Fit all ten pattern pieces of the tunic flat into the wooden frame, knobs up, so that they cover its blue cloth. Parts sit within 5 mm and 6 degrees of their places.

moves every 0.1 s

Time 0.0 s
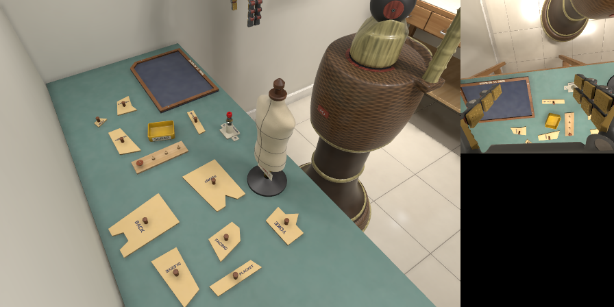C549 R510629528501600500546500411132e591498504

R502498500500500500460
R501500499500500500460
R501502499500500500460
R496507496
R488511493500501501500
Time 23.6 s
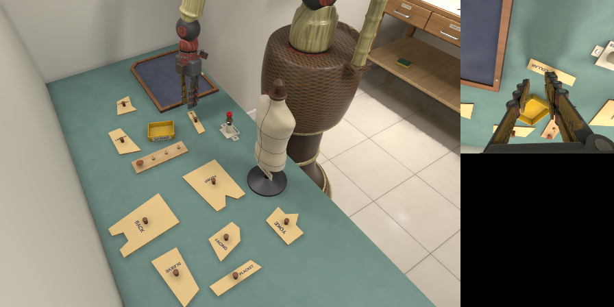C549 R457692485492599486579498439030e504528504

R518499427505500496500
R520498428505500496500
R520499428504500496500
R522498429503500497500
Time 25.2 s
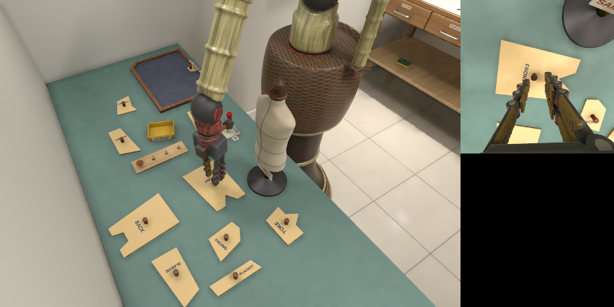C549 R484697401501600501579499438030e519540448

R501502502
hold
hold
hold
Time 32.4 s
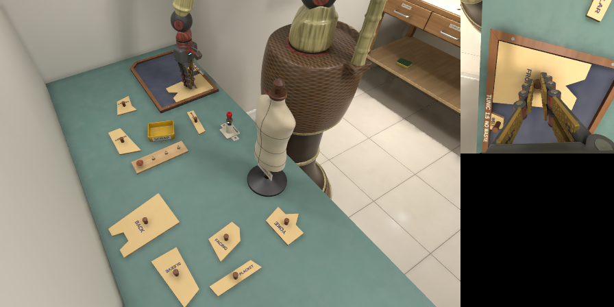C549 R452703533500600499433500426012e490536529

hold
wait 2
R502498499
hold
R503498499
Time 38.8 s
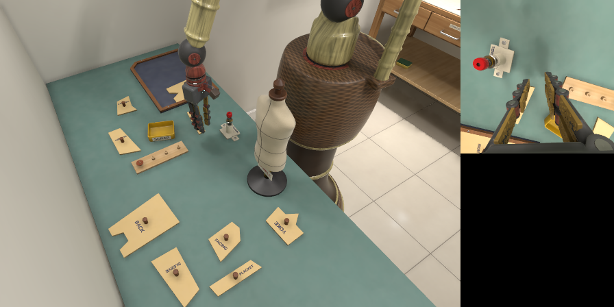C549 R473690450505600497438501422030e514528470

R498498428499498499500
R502498426498498499500
R505498427497498498500
R509497428497497498500
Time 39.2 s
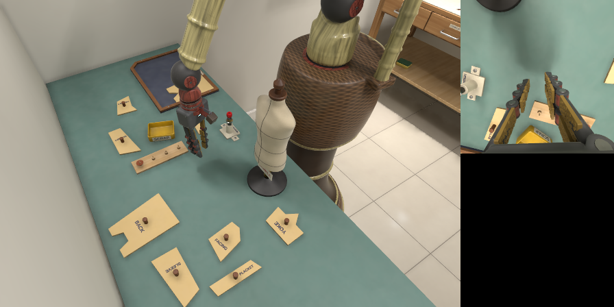C549 R473691422506600497440501420030e516532455

R512497428497497498500
R515498429497497498500
R518498429497497497500
R521498430498497497500
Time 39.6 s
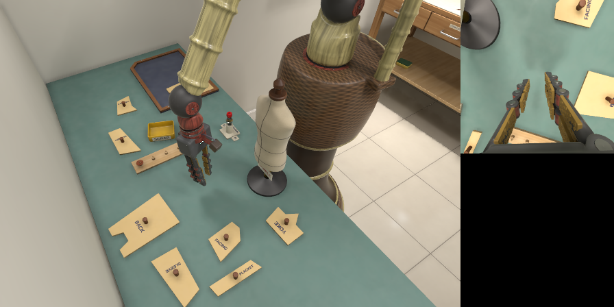C549 R477690396509599495443501418030e520538440

R524498431498498498500
R528498433498498498500
R530498437
R527498446498499499500
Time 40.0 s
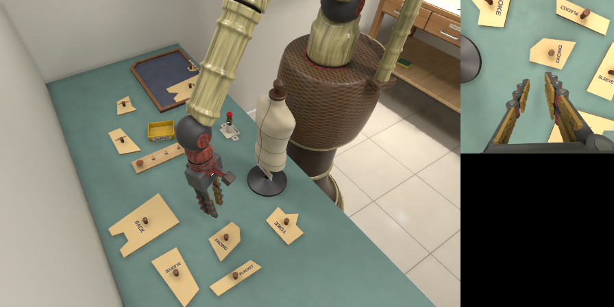C549 R488690365512599495446502416030e526545426

R522501459
R514507475
R508514488498500499500
R503517497
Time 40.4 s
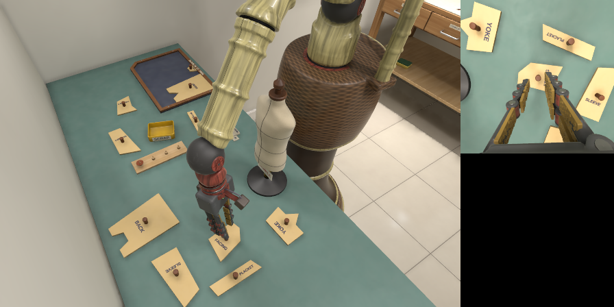C549 R495693353512599494446502416030e530551419

R501514501
R500507502
hold
hold
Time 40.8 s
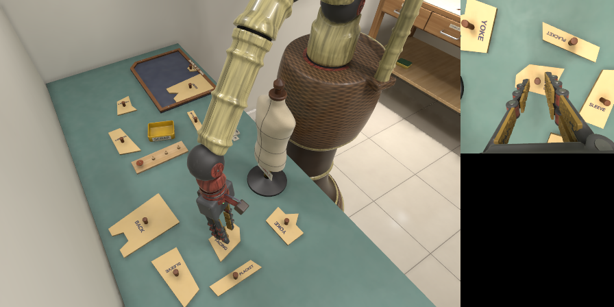C549 R495698353513599493446501416030e529554418

hold
hold
R501505501500500501500
R501512501499500502500
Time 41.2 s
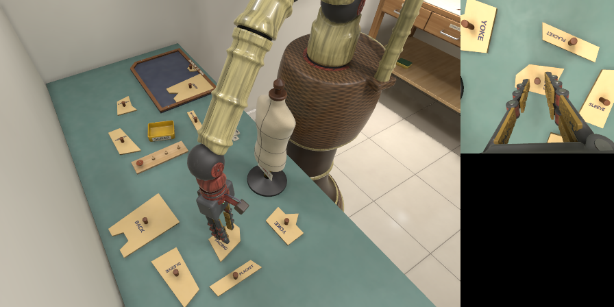C549 R495698353513599493446501416030e529554418

R501516502
R500513501499500500477
R500508501
hold
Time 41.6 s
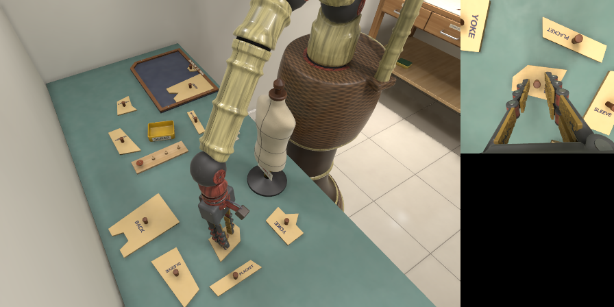C549 R495705353512599492446500416030e528558417

R501499502
hold
R501498502
hold
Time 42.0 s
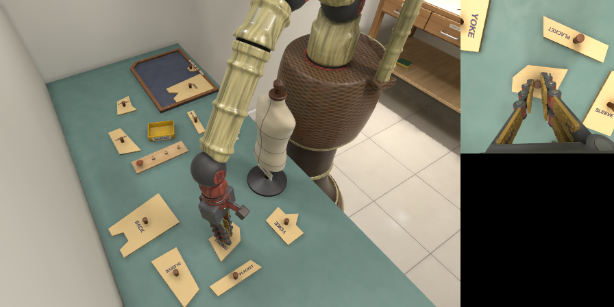C549 R495705353512599492446500416013e528558417

hold
hold
R500492502
R500485503
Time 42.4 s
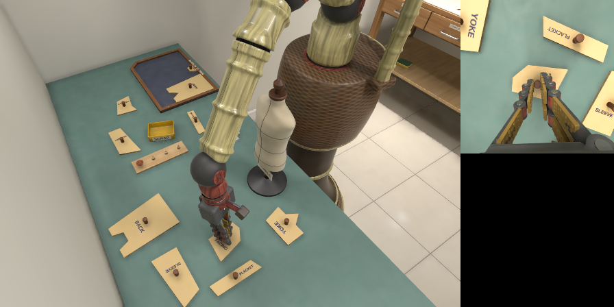C549 R495705353512599492446500416012e528558417

R497475509500499500500
R493471518500498500500
R485471533500496500500
R479476547501494500500
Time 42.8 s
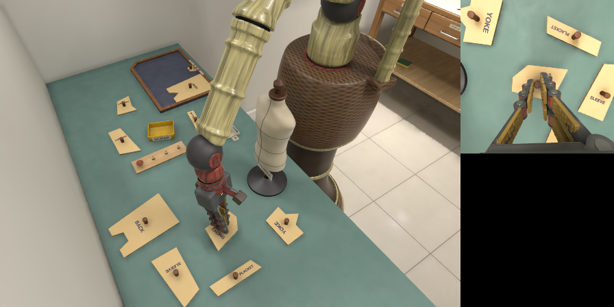C549 R492695359512599492449499414012e528549423

R474485560501491500500
R471492565501487500500
R470497569501483500500
R469499569501480500500
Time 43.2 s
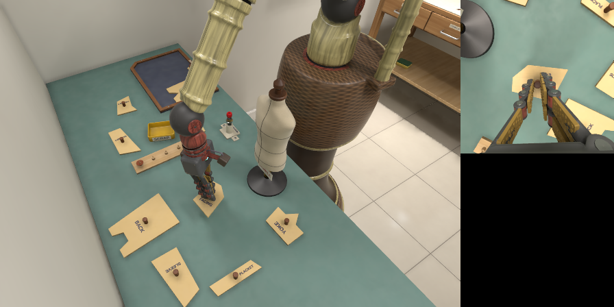C549 R481691384513599494464500407012e521542436

R469499569500477501500
R470499569501474501500
R470498570501471501500
R469498570501469501500
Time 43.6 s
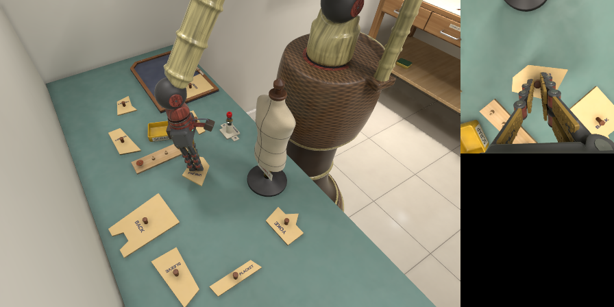C549 R471691407514599498492499400012e513539449

R468499570501468501500
R469499569501468500500
R469499569501468500500
R469499569501467501500
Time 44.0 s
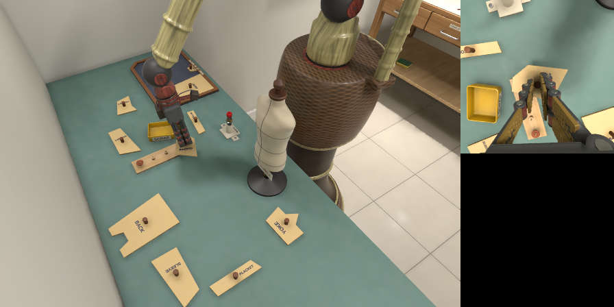C549 R456691438514599504540498408012e506539462

R469499570501467501500
R469499570501467501500
R469499569501468501500
R469499569501468501500
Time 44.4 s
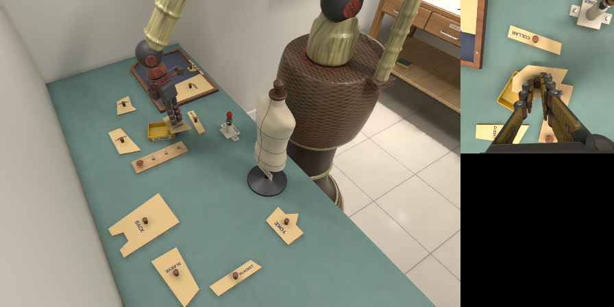C549 R444691465511599509575498434012e501540476

R469498569501468501500
R469498569501467501500
R468498569501467501500
R469499568501468501500
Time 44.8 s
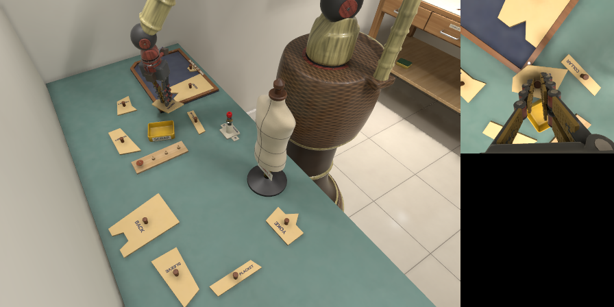C549 R433691489506599512595498468012e497542491

R469499568501468501500
R469498568501468502500
R469498568501468502500
R469498568501469501500
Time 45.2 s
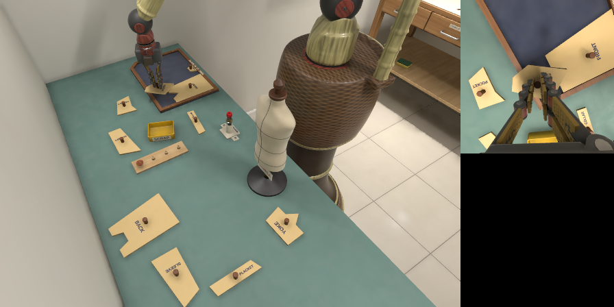C549 R420691519499599512599499516012e493546506

R469498568501472501500
R469498568501474501500
R469497567501477501500
R469497567501481501500
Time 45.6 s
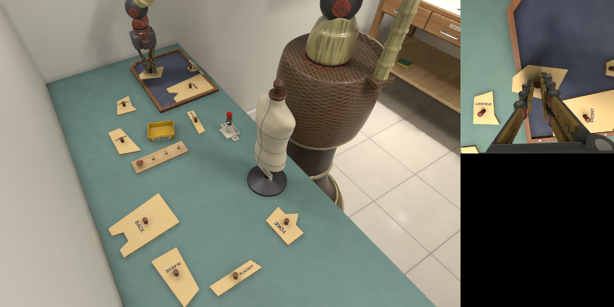C549 R409691543495599511588499547012e490554521

R470498566501485501500
R472498563500488501500
R477500552500492501500
R483503540501495502500
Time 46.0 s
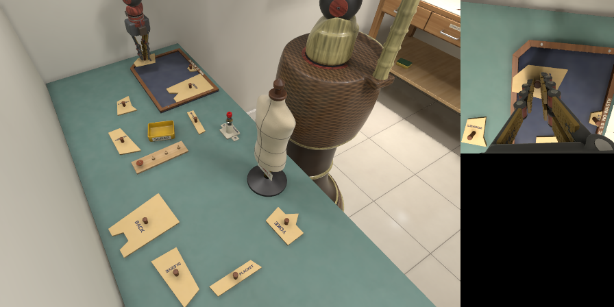C549 R396691571493599509576499564012e486568534

R490510524501497502500
R495515512
R499517503
R501514499501500500500
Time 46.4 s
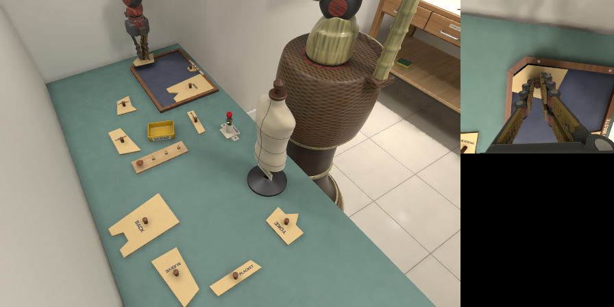C549 R392696578492599509575500566012e485577538

R501507499
hold
hold
hold
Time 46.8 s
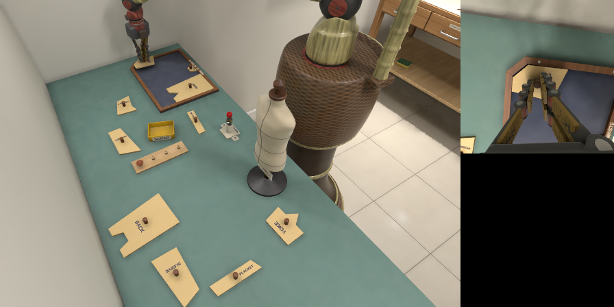C549 R392700578492599510575499567012e484579538

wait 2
R502498499
R503497498
R503497497
hold
